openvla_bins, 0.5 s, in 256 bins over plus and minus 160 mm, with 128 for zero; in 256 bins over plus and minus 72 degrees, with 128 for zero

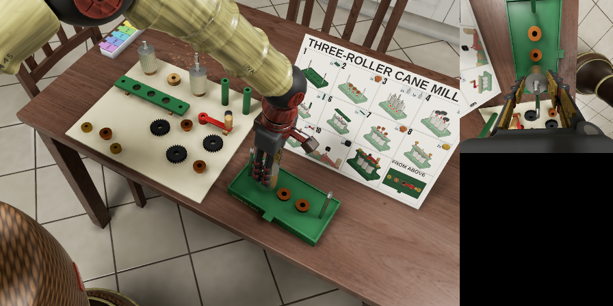R 92 37 953, -2 57 82, -58 66 -47, 48. Camera 898, 1 -57 -82

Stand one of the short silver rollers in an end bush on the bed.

128 128 128 128 128 128 121
